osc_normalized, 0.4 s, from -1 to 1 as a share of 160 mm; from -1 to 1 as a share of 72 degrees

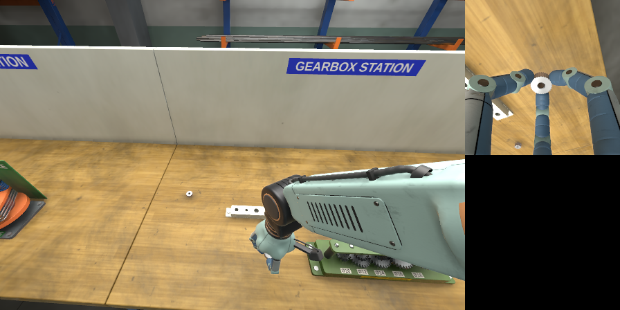R 255 127 117, 0 1 -100, -55 84 1, 21, tips 0 -20 145, 15 9 144, -16 9 145. Base. Camera 58 215 646, 75 4 -66, 6 -100 0

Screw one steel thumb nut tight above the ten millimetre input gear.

[0.102, -0.568, 0.161, 0.003, 0.002, 0.182, 0.91, 0.000, 0.000, 0.000, 0.000, 0.000, 0.000, -0.003, -0.006, -0.006, 0.000, 0.000, 0.000]
